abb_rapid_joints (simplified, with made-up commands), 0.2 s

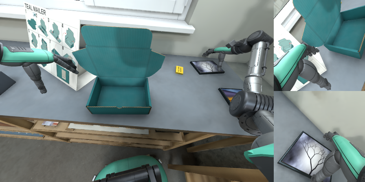R joints 64 43 16 53 36 -80 -32, 614 -614 820, 1 1 -100, 100 -6 1, 96, tips 15 -33 109, 21 127 110, 4 128 111, -13 128 107, -30 123 86. L joints 72 76 -42 125 92 -65 -1, 485 195 908, 5 -5 -100, -67 74 -7, 96, tips 15 12 123, 21 -105 124, 4 -106 125, -12 -107 121, -29 -104 102. Torso joints 133. Base. Head -12 36. Camera 204 -17 1159, 59 -16 -79, -19 -98 6
T_ROB_R: MoveAbsJ [63.9,42.9,15.9,53.1,35.6,-80.4,-32.0], v10, fine, tool0;
T_ROB_R: g_MoveTo 96.0;
T_ROB_R: Set_thumb [15.0,-33.3,108.9];
T_ROB_R: Set_index [21.0,127.2,109.8];
T_ROB_R: Set_middle [3.9,127.6,110.9];
T_ROB_R: Set_ring [-12.7,128.3,107.0];
T_ROB_R: Set_little [-30.0,123.0,85.9];
T_ROB_L: MoveAbsJ [72.0,75.8,-42.4,125.4,92.1,-65.1,-1.3], v10, fine, tool0;
T_ROB_L: g_MoveTo 96.0;
T_ROB_L: Set_thumb [14.8,12.2,123.0];
T_ROB_L: Set_index [20.7,-105.1,124.4];
T_ROB_L: Set_middle [3.8,-106.4,125.4];
T_ROB_L: Set_ring [-12.3,-106.7,121.4];
T_ROB_L: Set_little [-28.5,-104.4,102.2];
Set_torso [133.4];
Set_base [0.0,0.0,0.0];
Set_head [-11.6,36.3];

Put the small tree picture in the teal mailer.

T_ROB_R: MoveAbsJ [63.8,42.6,15.8,52.9,35.5,-79.6,-32.2], v10, fine, tool0;
T_ROB_R: Set_thumb [15.1,-33.7,109.2];
T_ROB_R: Set_index [20.9,127.1,109.9];
T_ROB_R: Set_middle [3.8,127.6,111.2];
T_ROB_R: Set_ring [-12.8,128.0,107.3];
T_ROB_R: Set_little [-29.7,123.2,86.1];
T_ROB_L: MoveAbsJ [72.0,75.7,-42.5,125.3,92.1,-65.1,-1.4], v10, fine, tool0;
T_ROB_L: g_MoveTo 95.6;
T_ROB_L: Set_thumb [14.8,11.8,123.1];
T_ROB_L: Set_index [20.7,-106.1,124.3];
T_ROB_L: Set_middle [3.7,-106.0,125.3];
T_ROB_L: Set_ring [-12.3,-106.9,121.2];
T_ROB_L: Set_little [-28.6,-104.7,102.3];
Set_base [-0.1,-0.1,0.0];
